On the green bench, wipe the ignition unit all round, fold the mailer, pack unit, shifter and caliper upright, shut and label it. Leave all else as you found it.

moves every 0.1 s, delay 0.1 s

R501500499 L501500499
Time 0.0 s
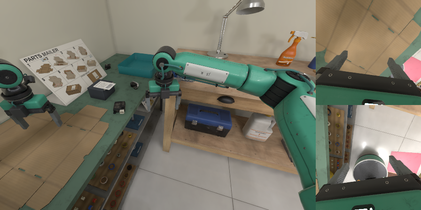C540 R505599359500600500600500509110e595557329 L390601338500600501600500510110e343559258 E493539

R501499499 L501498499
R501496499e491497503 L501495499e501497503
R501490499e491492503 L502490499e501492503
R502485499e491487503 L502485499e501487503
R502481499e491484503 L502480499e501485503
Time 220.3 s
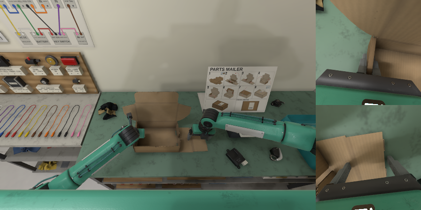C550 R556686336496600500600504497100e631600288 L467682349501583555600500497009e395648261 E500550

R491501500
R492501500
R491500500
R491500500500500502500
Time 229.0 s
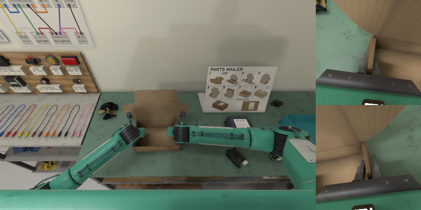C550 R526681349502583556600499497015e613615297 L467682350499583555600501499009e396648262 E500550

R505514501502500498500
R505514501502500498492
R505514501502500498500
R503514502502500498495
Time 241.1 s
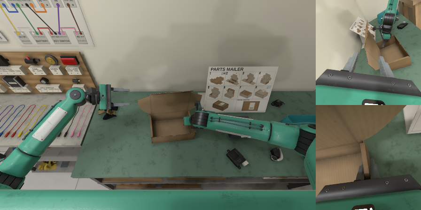C551 R547682364495585552600501509009e626605291 L465621361594526522500565424055e370628268 E500550

hold
R499500500 L480500493
R499500500502500500518 L463503486
L472512481e485494476
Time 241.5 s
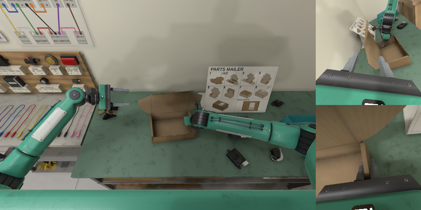C551 R547682364495585552600501509009e626605291 L459621359594526523500564424055e366626263 E500550

R498497500 L497521480
R500483497 L519530479
R501465495 L531535478
R502455493e511479502 L536536477
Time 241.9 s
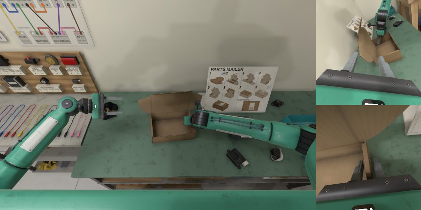C551 R547677364495585553600501509027e628602290 L459632351594526522500565424055e367630255 E500550

R503455492 L534534478499499501500
R513460491 L522525482492495504500
R524467488 L509515487485490507505
R535476486 L498505492478485510500
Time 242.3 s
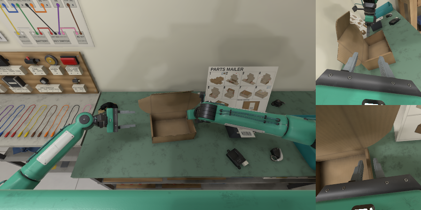C551 R552658360495584553600501509027e636593287 L471645342590534526503556417060e368632251 E500550

R541483484499500500508 L493501494474483512503e486484511
R544489478498498499500 L490498495471481514500e494491514
R543494471496496499523 L488497495469479514500
R540501463493493498500 L486495495470477514500
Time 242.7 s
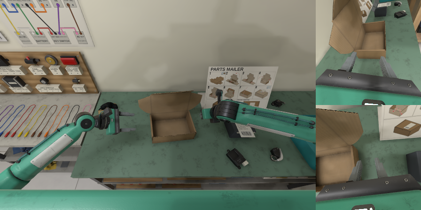C551 R568653352495585552599500511045e648583271 L468645341576558530517526405063e364626257 E500550

R536506456490491497515 L485495494471475514500
R533509452489489496500 L484495494475472514500
R532511450489489496515 L484494495480468515503
R532511449489489496500 L484494494482466516500
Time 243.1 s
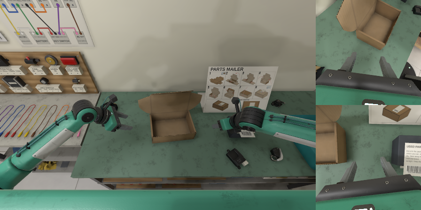C551 R583656334492592538597498525075e656574254 L461643339550582528552497415063e367626267 E500550

R532510449488489497515 L484493493483466516500
R532511450488489497500 L484493493483466516500e522501534
R531511450489489496500 L485493492483467515500e513486541
R522507464492492497500 L489495494488476511500e503481533
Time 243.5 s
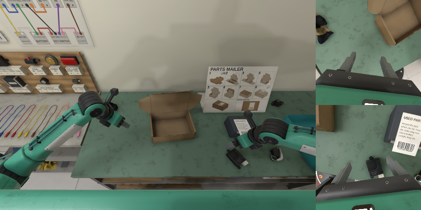C550 R596661312491597521592500540095e659565238 L454640337516596523588497452066e374625281 E500550

R509502484496496499500 L494497497e500488516
L498499498498498501500
hold
hold
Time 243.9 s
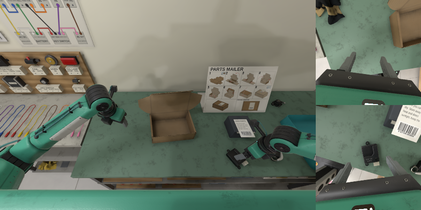C550 R600662305492598515589501546095e659563235 L452639336505598517594501466066e374621285 E500550

R500499499
L499500498
R501499498 L499500497
hold
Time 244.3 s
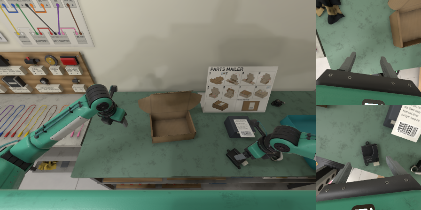C550 R600662305492598515589501545095e659563235 L452639335505598517594501466066e374621285 E500550

hold
R499499499
hold
R499504499
R500521501
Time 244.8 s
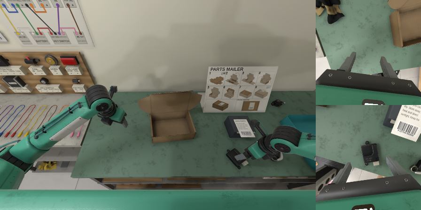C550 R600662305492598515589500545095e659563235 L452639335505598517594501466066e374621285 E500550

R501537503500499500500
R501540503
R501535501
R500529499e497511516 L499499499
